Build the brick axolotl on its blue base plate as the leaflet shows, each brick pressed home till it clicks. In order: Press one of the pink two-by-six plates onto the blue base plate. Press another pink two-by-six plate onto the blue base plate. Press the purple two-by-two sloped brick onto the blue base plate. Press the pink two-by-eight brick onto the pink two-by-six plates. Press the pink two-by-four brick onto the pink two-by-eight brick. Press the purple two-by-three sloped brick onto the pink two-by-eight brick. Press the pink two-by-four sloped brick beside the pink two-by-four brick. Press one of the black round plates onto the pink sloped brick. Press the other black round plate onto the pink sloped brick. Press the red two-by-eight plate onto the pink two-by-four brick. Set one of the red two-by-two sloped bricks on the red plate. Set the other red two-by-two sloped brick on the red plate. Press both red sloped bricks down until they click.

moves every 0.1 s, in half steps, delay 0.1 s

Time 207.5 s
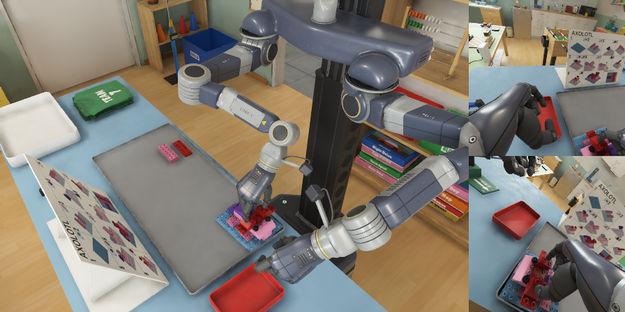C542 R508696410500600499425499434037t513511624i515583626m506543574r490540566l479539560e466632475 L513676364460573555574491566015t517474607i517433608m506456574r490460566l478461559e621622388

R500540504t503504501i501495500
R502538504t504507501i501494500
Rt504508501i501493500
Rt505510501
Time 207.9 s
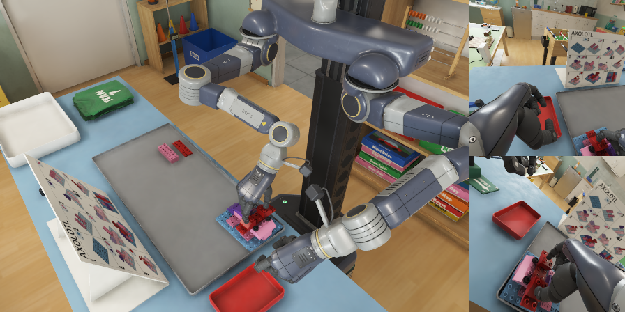C542 R508696409500600499424500434040t512508624i514583625m506543574r490540566l479539560e467633474 L512676364460573555574491566015t517474607i517433608m506456574r490460566l478461559e621622387

R499536510t506511501i502492500
R495536513t506512501i502491500
R495536513t506512500i502490500
Rt505513500i501489500
R499526508t505514500
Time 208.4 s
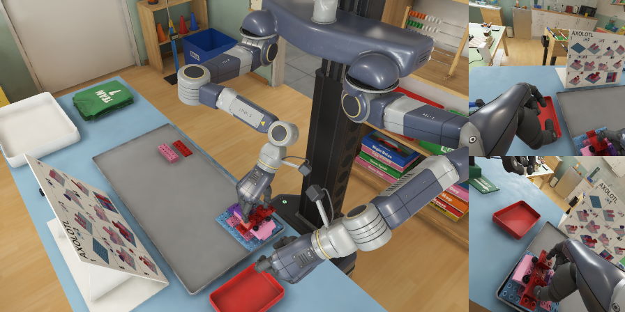C542 R508696410501600499425500434039t515509624i515584625m506543574r490540566l479539560e466633475 L513676364460573555574491567015t517474607i517433608m506456574r490460566l478461559e621622387

R501512506t505515500i501488500
R500500504t504515500i501487500
R500490504t504515499i501486499
R502482504t503515499i500486499e504484498
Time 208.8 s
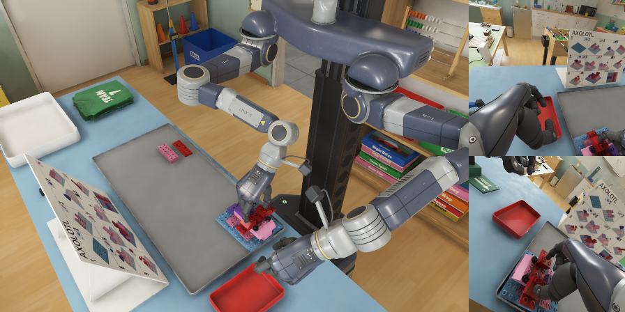C542 R508696410500600500425501434037t516511625i516583626m506543574r490540566l479539560e466632475 L512676364460573555574490566015t517474607i517433608m506456574r490460566l478461559e621622388

R502478504t502511499
R502478504t501504500i499500500
R500480504t498494500i499507500
R498488502t497489500i499509500
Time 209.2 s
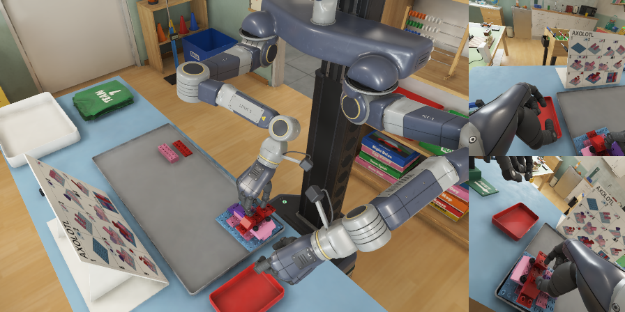C542 R508692410500600500425500434016t519525624i516570625m506543574r490540566l479539560e466629475 L512676364460573555574490567015t517474607i517433608m506456574r490460566l478461559e621622388

Rt497490500
R500500502t498494500
hold
hold
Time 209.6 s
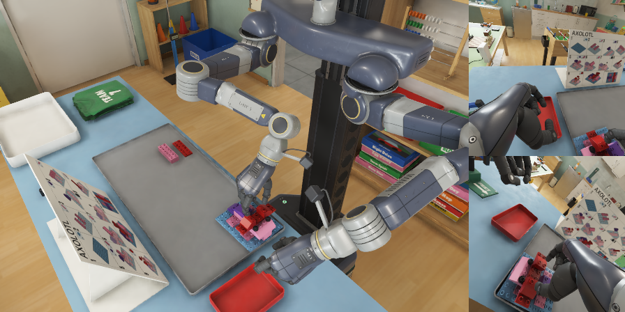C542 R508690410500600500425500434031t516515624i515579625m506543574r490540566l479539560e466629475 L512676364460573555574490566015t517474607i517433608m506456574r490460566l478461559e621622388

hold
R498488504t500492500i500508500
R491474509498500498500t500485500i500515500
R473466525493500495500
R450464542491502493500i500508500e444484560
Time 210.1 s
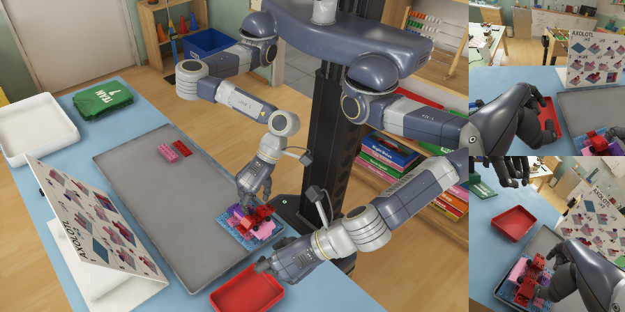C542 R506687411501600499425500434046t515505624i515590625m506543574r490540566l479539560e462627479 L512676364460573555574490566015t517474607i517433608m506456574r490460566l478461559e621622388

R434466555489502491500e432486584
R426472562489502487500e429492604
R422478565487504487500e432504618
R420482565487504487500e443514627
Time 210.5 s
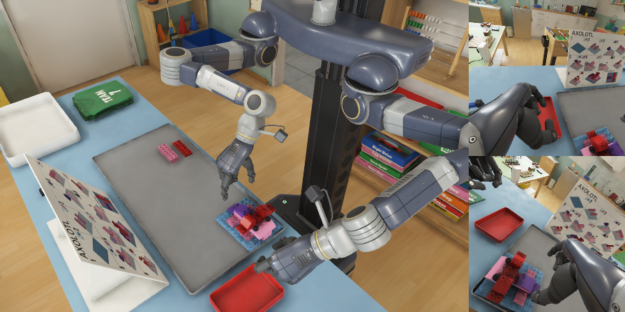C542 R492680423509599490424500436054t515499624i515594625m506543574r490540566l479539560e447625501 L512676364460573555574490566015t517474607i517433608m506456574r490460566l478461559e621622388

R422486565487502487500e456518635
R422488565487502487500e469520644
R421490567487504487500e485526646
R419490567486504485500e502530649
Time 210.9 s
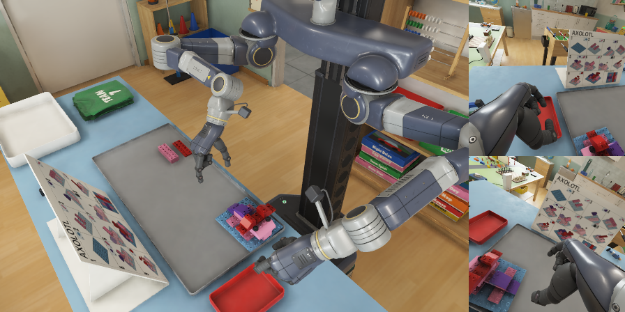C542 R477677434517597481422501437054t515499624i515594625m506543574r490540566l479539560e440628524 L512676364460573555574490566015t517474607i517433608m506456574r490460566l478461559e621622388

R419492567488502485500
R418492565487502487500
R418494565487504487500
R420496565486504485500e547536604
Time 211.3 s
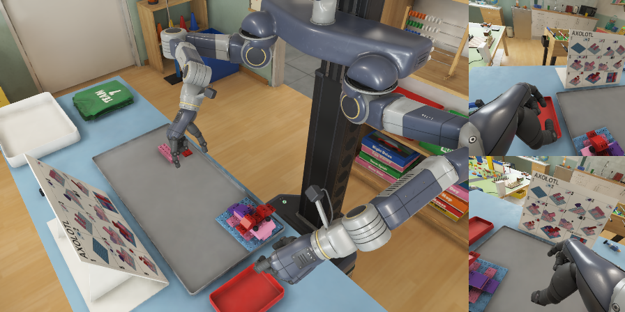C542 R459675448526592471421503438054t515499624i515594625m506543574r490540566l479539560e444636555 L512676364460573555574490566015t517474607i517433608m506456574r490460566l478461559e621622388

R420498565486502485500e551536585
R418496565489502487500e547538565
R420498565489502487500e544538552
R422502565487502487500e538540536
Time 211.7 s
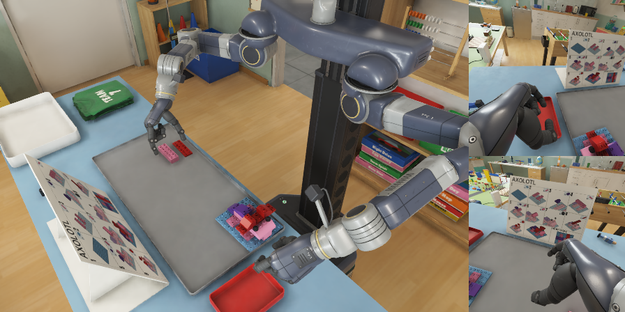C542 R441674462535585461420505440054t515499624i515594625m506543574r490540566l479539560e454645575 L512676364460573555574490566015t517474607i517433608m506456574r490460566l478461559e621622388

R424502562487502487500
R430502558489502487500
R441504549491502491500
R456506539493502493500
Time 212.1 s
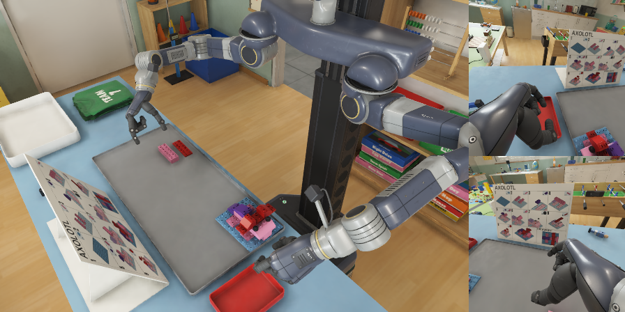C542 R423674476543576452420508441054t515499624i515594625m506543574r490540566l479539560e462655581 L512676364460573555574490566015t517474607i517433608m506456574r490460566l478461559e621622388

R471506525495502494500e502506500
R484506516
R493502509
R498500502500500500500
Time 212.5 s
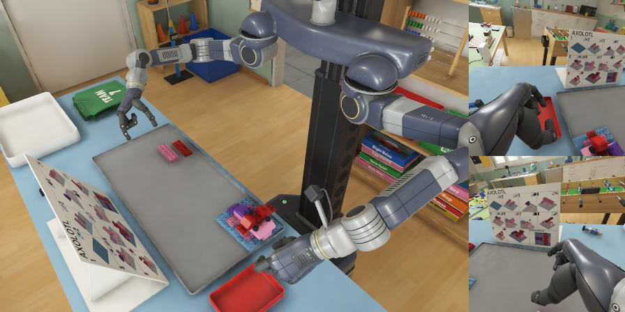C542 R417675481546573449420509441054t515499624i515594625m506543574r490540566l479539560e463656581 L512676364460573555574490566015t517474607i517433608m506456574r490460566l478461559e621622388

hold
hold
hold
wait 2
R504498500
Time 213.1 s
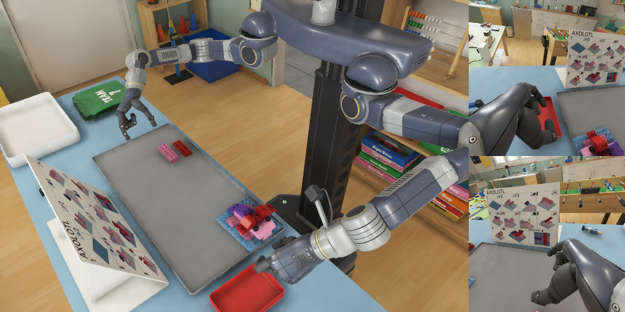C542 R416676481546573449420509441054t515499624i515594625m506543574r490540566l479539560e463656581 L512676364460573555574490566015t517474607i517433608m506456574r490460566l478461559e621622388

hold
hold
hold
hold
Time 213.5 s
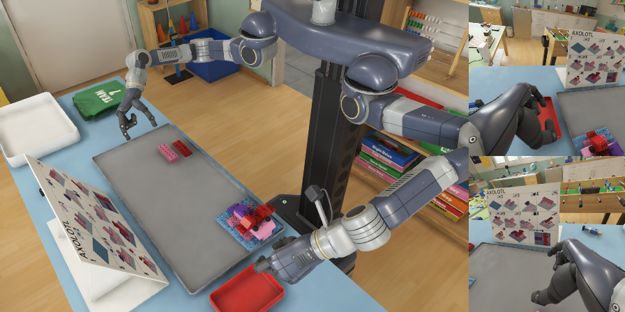C542 R417675481546573449420509441054t515499624i515594625m506543574r490540566l479539560e463656581 L512676364460573555574490566015t517474607i517433608m506456574r490460566l478461559e621622388

hold
hold
hold
hold
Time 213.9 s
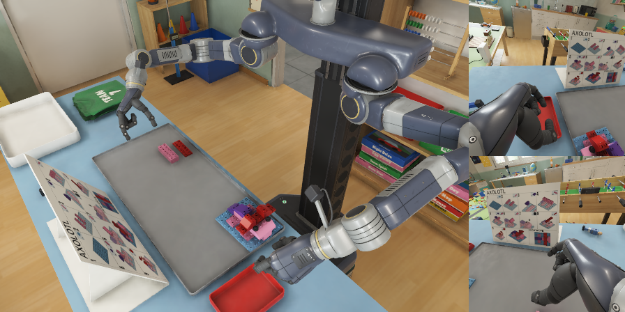C542 R417675481546573449420509441054t515499624i515594625m506543574r490540566l479539560e463656581 L512676364460573555574490566015t517474607i517433608m506456574r490460566l478461559e621622388

hold
hold
hold
hold
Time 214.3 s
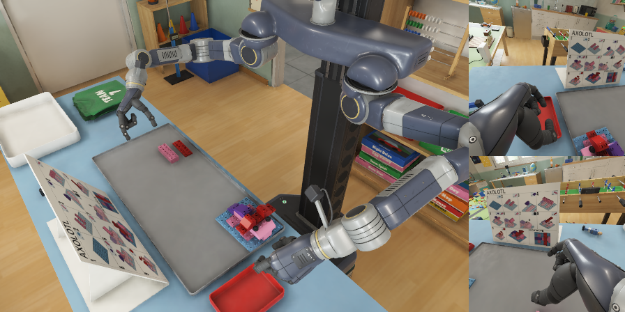C542 R417675481546573449420509441054t515499624i515594625m506543574r490540566l479539560e463656581 L512676364460573555574490566015t517474607i517433608m506456574r490460566l478461559e621622388

done
